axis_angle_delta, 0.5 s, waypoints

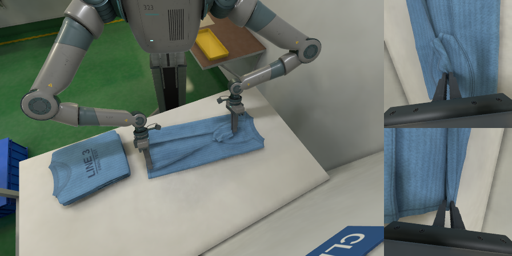R 548 -150 29, 64 8 -77, 76 10 64, 13. L 395 341 40, 49 7 -87, -86 -12 -50, 8. Base. Camera 838 -14 921, -48 11 -87, 14 99 5

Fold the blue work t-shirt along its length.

right position: 0.8 0.2 0.5; rotation: -0.56 0.83 -0.01 0.1; gripper: 3.0
left position: 1.1 0.1 0.5; rotation: -0.64 0.76 -0.08 0.1; gripper: 3.4
base: 0.0 0.0 0.0
